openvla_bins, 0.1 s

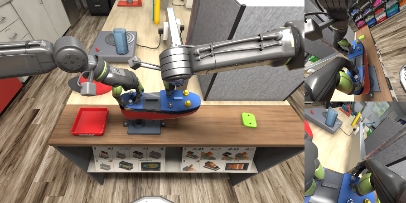R 63 -40 536, 1 61 79, 25 -77 59, 25, tips 15 27 124, 24 67 125, 6 67 125, -10 40 66, -21 39 59. L -75 -2 502, 3 64 77, -93 30 -21, 24, tips 15 -27 124, 24 -66 126, 6 -66 125, -10 -41 66, -21 -39 59. Base. Head 0 50. Camera 1392, 0 -64 -77

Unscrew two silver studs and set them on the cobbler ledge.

128 128 127 128 138 140 67 128 128 128 128 128 128 128 128 128 128 128 128 128 128 128 128 128 128 127 139 140 63 128 128 128 128 128 128 128 128 128 128 128 128 128 128 128 128 128 128 128 128
